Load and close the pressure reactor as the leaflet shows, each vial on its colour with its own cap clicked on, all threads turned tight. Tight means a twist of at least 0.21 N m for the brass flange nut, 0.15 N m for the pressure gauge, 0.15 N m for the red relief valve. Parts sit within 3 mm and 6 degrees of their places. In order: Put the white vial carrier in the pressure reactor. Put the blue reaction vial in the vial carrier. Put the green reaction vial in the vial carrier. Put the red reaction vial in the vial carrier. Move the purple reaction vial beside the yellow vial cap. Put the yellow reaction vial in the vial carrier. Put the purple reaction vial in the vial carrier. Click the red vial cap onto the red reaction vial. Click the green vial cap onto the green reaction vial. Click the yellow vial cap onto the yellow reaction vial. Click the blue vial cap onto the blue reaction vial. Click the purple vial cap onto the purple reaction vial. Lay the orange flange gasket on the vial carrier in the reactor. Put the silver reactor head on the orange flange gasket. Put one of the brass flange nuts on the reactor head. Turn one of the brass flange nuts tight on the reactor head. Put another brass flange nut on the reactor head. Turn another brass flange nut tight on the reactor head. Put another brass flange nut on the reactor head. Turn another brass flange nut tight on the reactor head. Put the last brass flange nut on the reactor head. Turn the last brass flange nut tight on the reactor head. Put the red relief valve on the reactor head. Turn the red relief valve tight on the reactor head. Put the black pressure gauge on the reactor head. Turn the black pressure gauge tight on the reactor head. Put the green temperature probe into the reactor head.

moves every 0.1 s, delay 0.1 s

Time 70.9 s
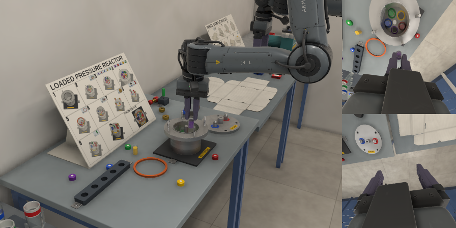C527 R590611610500600500547500588094e672560578 L517636517500600501598501479015e585573465

L490512531500499500500
L494518520501499500500
L498517510
L499512504
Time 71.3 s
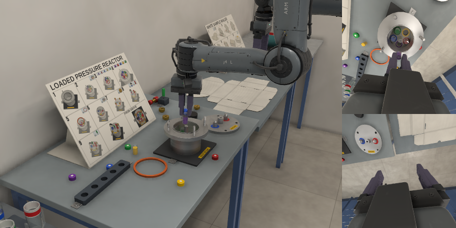C527 R590611610500600500547500588094e672560578 L514641529500600500598500480015e573575468

L500507501
L501503500
L500501500
hold
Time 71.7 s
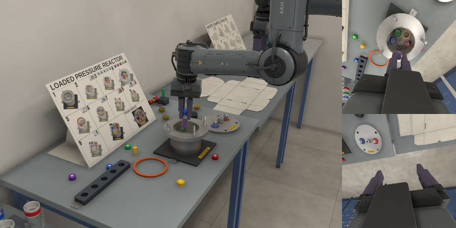C527 R590611610500600500547500588094e672560578 L514644529500600500598500480015e569575465

L500500500
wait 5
L500494497500503500500
L500489492499509501500
L501494478499527503500
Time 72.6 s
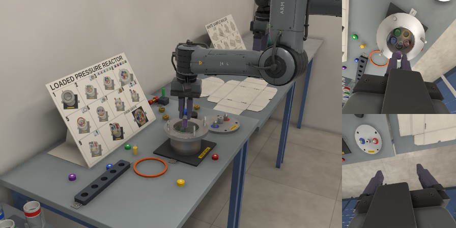C527 R590611610500600500547500588094e672560577 L513643529500600500598501478015e570575466

L500502464498544505500
L500510456497550506500e472482433
L501518457496551506500e466472426
L502530460496550505500e458464434
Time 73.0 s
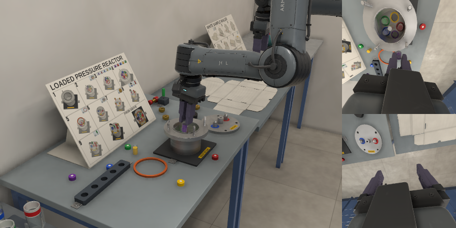C527 R590611610500600500547500588094e672560577 L513643515492600499570505429015e564571448

L501538462495548505500e450462449
L500535467495538505500e457470469
L500527475496526504500e474482486
L500519487498515502500
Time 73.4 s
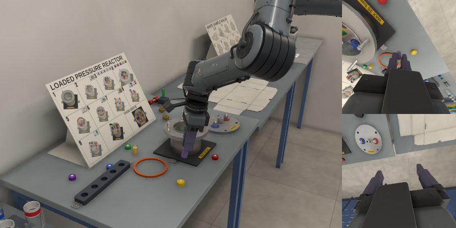C527 R590611610500600500547500588094e672560577 L514656500485599499513501401015e545557426

L500513495499506501500
L500507500
L501504501
hold
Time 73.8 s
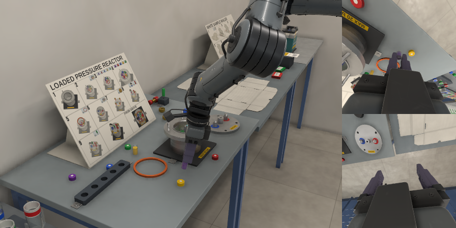C527 R590611610500600500547500588094e672560577 L514664495482598500493499400015e542555426

hold
hold
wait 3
L499506500501501500500
L499512500
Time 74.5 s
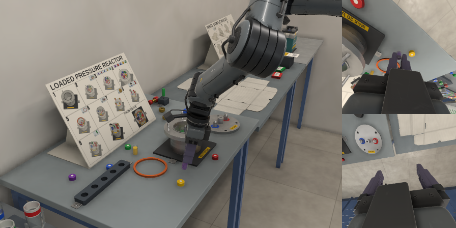C527 R590611610500600500547500588094e672560577 L514664495482598500493499400015e542555426

L500513500
L500510500
L500506500
L500503500
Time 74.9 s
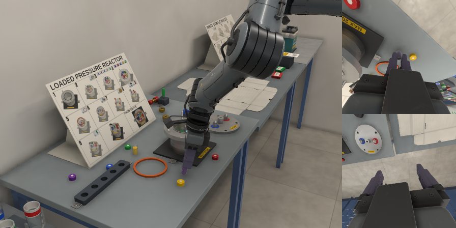C527 R590611610500600500547500588094e672560578 L514670495482598501492500400015e542557428

hold
hold
L500501500500500500512
hold
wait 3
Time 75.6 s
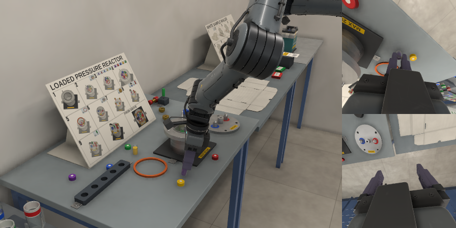C527 R590611610500600500547500588094e672560577 L514670495482598501493499400015e542557428

hold
L500496500
L500489500
L497484502501494499507
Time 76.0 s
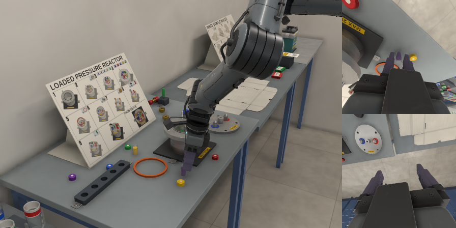C527 R590611610500600500547500588094e672560577 L514670495482598501493500400027e542557428

L491482506503484498500
L483486513505471498500
L476493518506459497500e524522522
L473498520507453496500e527528533
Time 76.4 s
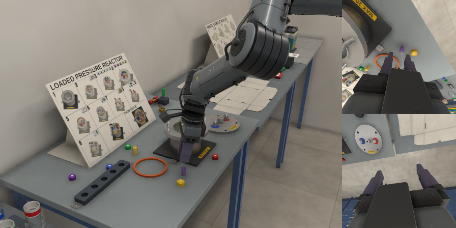C527 R590611609500600500547500588094e672560577 L510663498484599501518504402034e545558428

L473499520506451496500e525527540
L471498520505450497500e520524545
L471498520505450497500e515520547
L472498520505451497500e509515548
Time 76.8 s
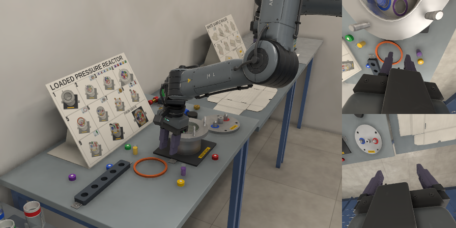C527 R590611610500600500547500588094e672560578 L498662507489599501580509441034e556570446

L472497520504451497500
L472498520503451497500
L471498520502451497500
L472497520502451497500
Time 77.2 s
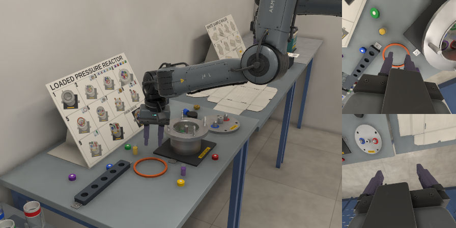C527 R590611610500600500547500588094e672560578 L485661516494600501599505514034e557575467

L472497520501451497500
L476500517500458498500
L481502513500468499500
L489505507500480499500
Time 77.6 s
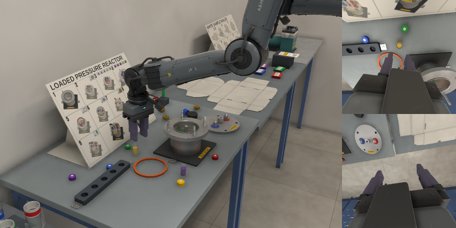C527 R590611610500600500547500588094e672560577 L473661524499600501565500576034e549574484

L495507503500491500500
L498507500
L500505500500500500500
hold
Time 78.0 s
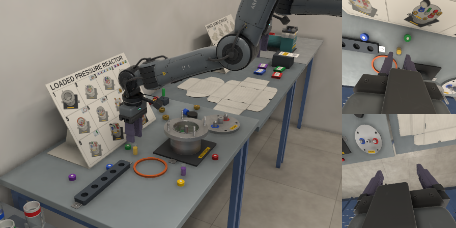C527 R590611610500600500547500588094e672560577 L470663526500600500549500587034e545573488

hold
hold
hold
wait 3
L500507499
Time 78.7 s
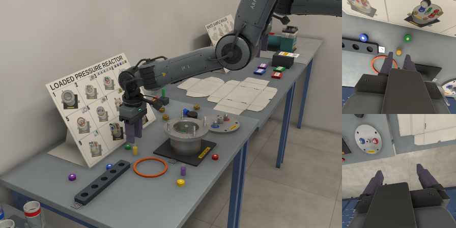C527 R590611610500600500547500588094e672560577 L470664526500600501549500587034e545573488

L500513500
L500513500499500500500
L500510500
L499507500
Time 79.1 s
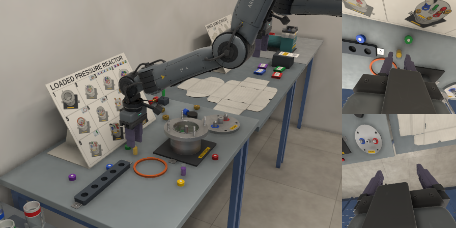C527 R590611610500600500547500588094e672560577 L470669526500600500549500587034e542572489

L500504500
hold
hold
L500500500500500500476
hold
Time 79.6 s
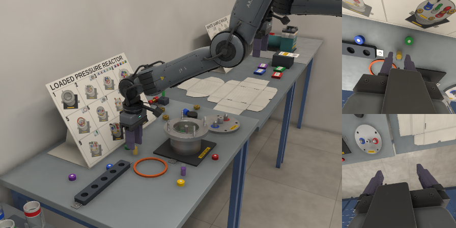C527 R590611610500600500547500588094e672560577 L470670526500600500549500587034e541572490

hold
hold
hold
hold
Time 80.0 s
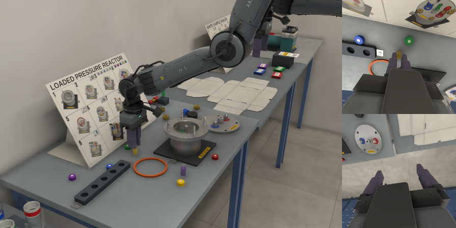C527 R590611610500600500547500588094e672560577 L470670526500600500549500587015e541572490

hold
L500500500500500500495
L500500500500500500504
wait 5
L500494500
L500487500
L500478500
L500471500
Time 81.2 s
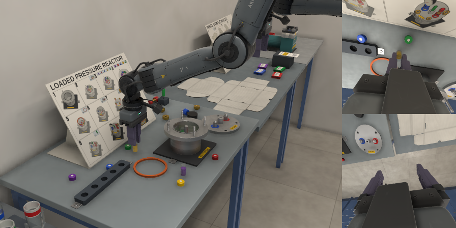C527 R590611610500600500547500588094e672560577 L470666526500600500549500587015e543572489

L500475500
L500484500
L500492500
hold
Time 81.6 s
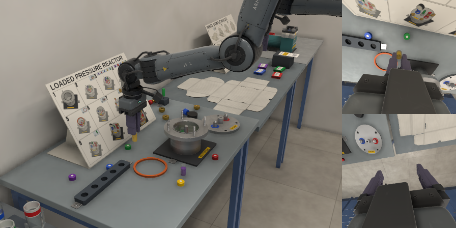C527 R590611610500600500547500588094e672560577 L470656526500600500549500587015e547574487

hold
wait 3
L500498501500498500500
L501494501500494500500
L503489501500489500500
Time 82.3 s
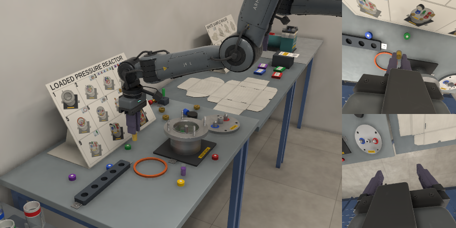C527 R590611610500600500547500588094e672560577 L470656526500600500549500587015e547574487

L506485501500484500500
L511480504500479500500e512503494
L517476508500475500500e514504491
L524474510500472500500
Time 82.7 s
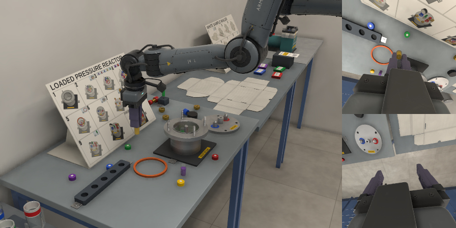C527 R590611610500600500547500588094e672560577 L473649528500600500525500597015e551575486

L532473513500471500500
L540474515500470499500
L544476515500471499500
L547478514500474500500e514501476
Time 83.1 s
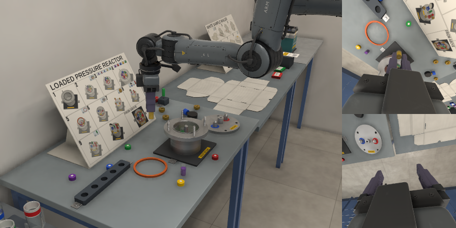C527 R590611610500600500547500588094e672560578 L487637533500600500481500598015e559576480

L547480511500477500500
L543483508500479499500
L538486506500482499500
L532488504500486500500
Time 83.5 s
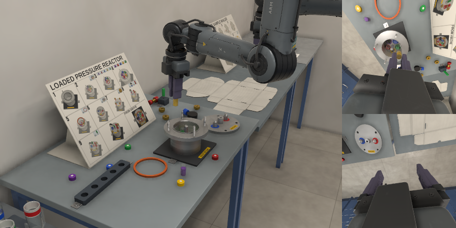C527 R590611610500600500547500588094e672560578 L507628538500600500447500585015e563576469

L525491502500490500500
L517494502500493500500
L510497501500496499500
hold
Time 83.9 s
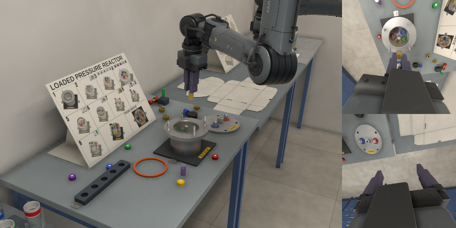C527 R590611610500600500547500588094e672560578 L519624540499600500433500574015e561575462

hold
hold
L500507500
L500515500
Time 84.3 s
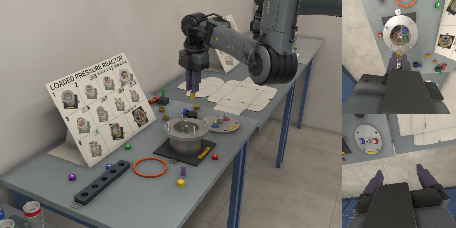C527 R590611610500600500547500588094e672560578 L520623540500600500432500573015e561575462

L500526500
L500534500
L501533500
L500526500
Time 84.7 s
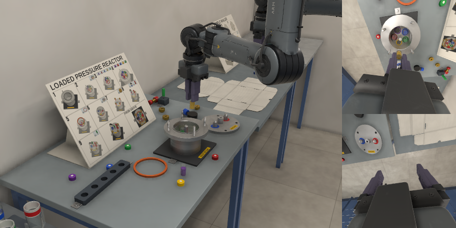C527 R590611610500600500547500588094e672560578 L520634540501600500432501573015e567576466

L499518500
L500512500
L500507500
L499503500
